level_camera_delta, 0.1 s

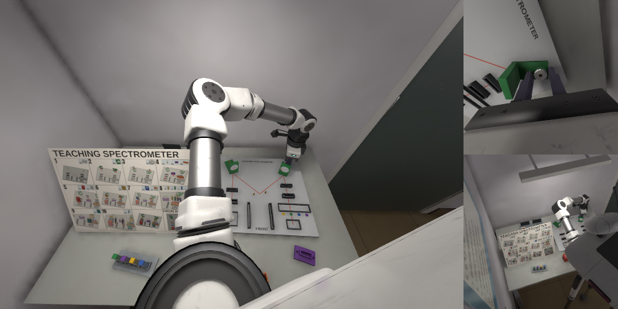R 246 569 467, 0 100 0, 27 0 96, 31. Base. Head -20 48. Camera 612, 0 74 67, 100 0 0

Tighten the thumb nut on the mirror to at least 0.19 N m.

R500500500500478500483 B500500500 E500500
